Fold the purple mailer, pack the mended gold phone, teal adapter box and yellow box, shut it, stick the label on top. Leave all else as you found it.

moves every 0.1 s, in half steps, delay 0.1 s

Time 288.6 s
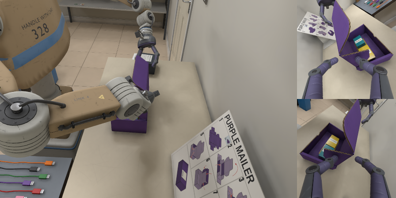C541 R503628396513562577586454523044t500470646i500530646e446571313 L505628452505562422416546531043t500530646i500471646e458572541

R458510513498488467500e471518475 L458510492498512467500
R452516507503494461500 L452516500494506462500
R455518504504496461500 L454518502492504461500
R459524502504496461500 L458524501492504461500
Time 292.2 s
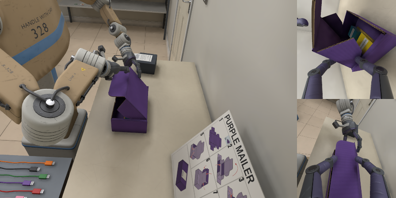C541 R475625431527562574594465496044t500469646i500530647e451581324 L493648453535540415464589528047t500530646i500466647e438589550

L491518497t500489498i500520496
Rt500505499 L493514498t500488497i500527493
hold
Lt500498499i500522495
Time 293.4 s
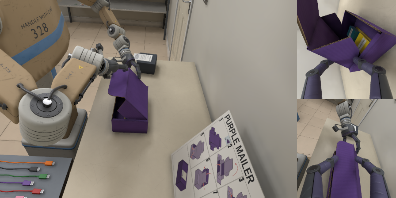C541 R474622430526562574593464497042t500471646i500530647e451579323 L493650453536540416464589527044t500524644i500463647e438591549

R501496497 Lt500490497i500532491
Rt500505498 Lt500499500i500523494
Lt500507502i500515497
Lt500509503i500511498
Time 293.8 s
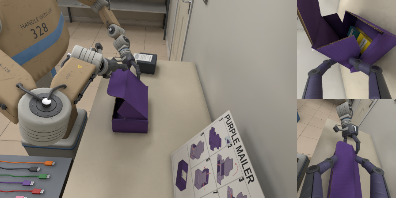C541 R473622430526562574593465497044t500469646i500530647e451579323 L493649452536540415464590527028t500514642i500469646e438591549

Lt500509503i500508499
Lt500507502i500507499
Lt500505501i500507499
Lt500504501i500507499
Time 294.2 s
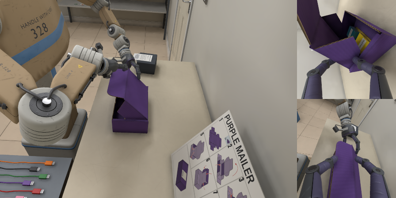C541 R474622430526562574593465497043t500470646i500530647e451579323 L493650452536540416464589527043t500525645i500465647e438591549

Lt500502501i500510499
Lt500498500i500516498
Lt500496499i500519497
R497502497t500505500
R491512497 Lt500498499i500517497
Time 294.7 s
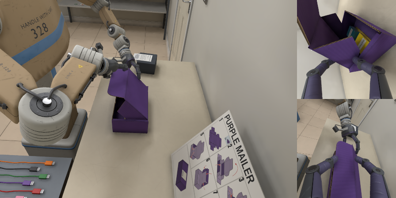C541 R474622430526562574593464497043t500470645i500530647e451579323 L493650453536540416464589527042t500523645i500465647e438591549

R485518498 Lt500501500i500514497
R479518498 Lt500503501i500511498
R477514499 Lt500504501i500508499
R474508498t500501500 Lt500504501i500506499
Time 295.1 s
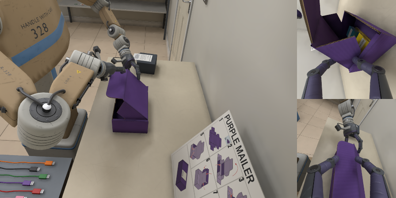C541 R471625430527562574593464496039t500474646i500530647e449582322 L492650452536540416464589527040t500523644i500467646e438591549

R483494499t500496501 Lt500505501i500505500
R496480499 Li500504500
R510476499500498500500t500496500 Lt500506501
R520484496 Li500503500
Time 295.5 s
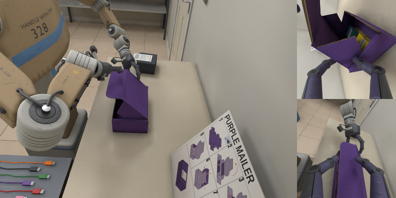C541 R469624430527562574593464496042t500471646i500530647e449582322 L492650452536540416464589527040t500524644i500467647e438591549

R525496494501496502500
R527502494501496502500e505486496
R523502495e504490499
R511502496500498500500
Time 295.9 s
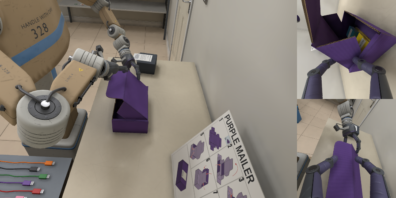C541 R474624429524562575594465499044t500469646i500530647e450580322 L492650452536540416464589527041t500524644i500467647e438591549

hold
Li500504499
hold
Lt500505501
Li500505499
R497496497 Lt500504501i500506499
Lt500503501i500507499
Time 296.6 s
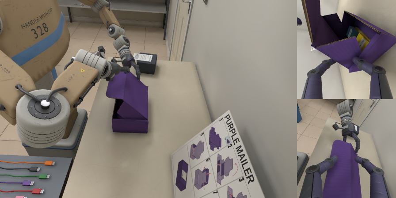C541 R475624429524562575594465499044t500469646i500530647e450579321 L492650452536540416464589527040t500524644i500467646e438591549

hold
hold
R502506499499500498500i500501500 L494502495500498500500
R506512500501500496500 L492502494500496500500
R503514501502498485500 L492502494500496500500i500506499
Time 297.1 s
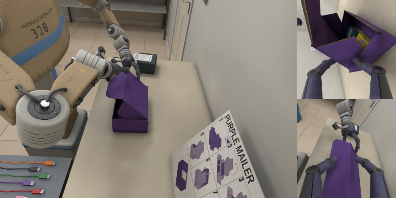C541 R476625429524562575593464499044t500469646i500530647e450579321 L492650452537540416464589527040t500524644i500467646e437591549

R496512499504496474500 Lt500504501
R489510499506496467500t500499500 Lt500505502i500505500
R489510497508498464500 Li500504500
R491512497506498465500 L494502495501500502500i500503500
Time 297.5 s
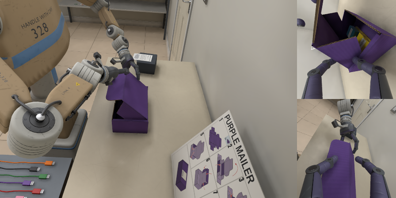C541 R475627429533554577585448500044t500470646i500530647e445586319 L492650452538540417463589526039t500523644i500468647e437592549

R494520495506498467500 Lt500506502
R501530497504498474500 Li500502500
R510538497503500482500
R518534498498502501500
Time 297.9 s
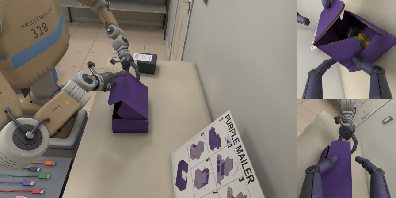C541 R475632429541544580573432500044t500470646i500530647e435595317 L492650452538541417463589527038t500523645i500468647e437592549

R523528499495506516500t500498501 Lt500504501i500503499
R527520500493506530500e544474520 Lt500508502i500501500
R527518500492506536500e551466522 Lt500510502
R520514498494504529500 Lt500511502
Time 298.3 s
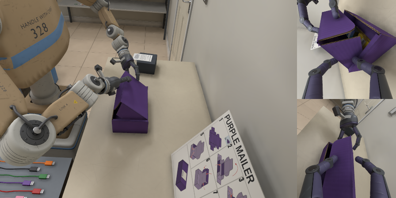C541 R480638429537552577582442500046t500468646i500530647e438595320 L492650452538541417463589527036t500523645i500470646e437592549

R510506497497502516500 Lt500513502
Lt500514502
Rt500501500 L495504497t500515502
R497498499500500500500 L497498499500500500500t500515503
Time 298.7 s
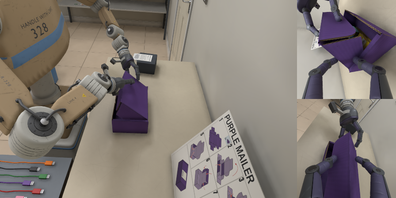C541 R481639429532557576587451500047t500467647i500530647e443592322 L492650452538540417463589526038t500525645i500470647e437592549

Rt500502500 L497498499t500516503
R499498498 Lt500516502
hold
Lt500515502
Rt500503499
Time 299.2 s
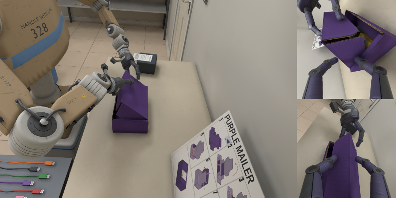C541 R481639429532557576587451500046t500468647i500530647e443592322 L492649452538540417463589526042t500529646i500470647e437591550

R504516499499502509500 L493512498t500515502
R508538498496502522500 L493520498503500503500
R503548497496502528500 L491522499
R491544497500500527500 L493518498t500518502
